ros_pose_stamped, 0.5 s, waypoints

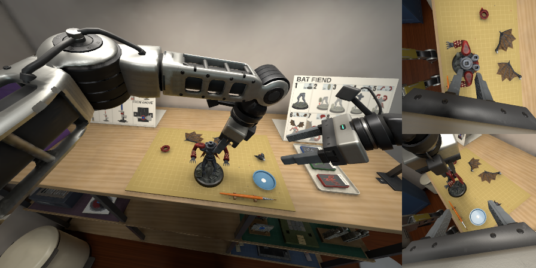R 370 -233 199, 39 59 -71, 84 -55 0, 85. L 416 -59 161, 16 33 -93, 91 -41 1, 29. Base. Head 0 40. Camera 125 0 452, 76 0 -64, 0 -100 0
right_pose: {position: {x: 0.3696, y: -0.2328, z: 0.1987}, orientation: {x: -0.812, y: -0.440, z: -0.338, w: 0.181}}
right_gripper: {position: 0.0850}
left_pose: {position: {x: 0.4158, y: -0.0592, z: 0.1614}, orientation: {x: -0.826, y: -0.532, z: -0.156, w: 0.096}}
left_gripper: {position: 0.0290}
base: {forward: 0.0000, left: 0.0000, turn_left: 0.000}
head: {pan: 0.001, tilt: 0.701}

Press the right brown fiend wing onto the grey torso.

right_pose: {position: {x: 0.3886, y: -0.2316, z: 0.1723}, orientation: {x: -0.794, y: -0.465, z: -0.344, w: 0.187}}
right_gripper: {position: 0.0812}
left_pose: {position: {x: 0.4125, y: -0.0654, z: 0.1844}, orientation: {x: -0.834, y: -0.524, z: -0.147, w: 0.091}}
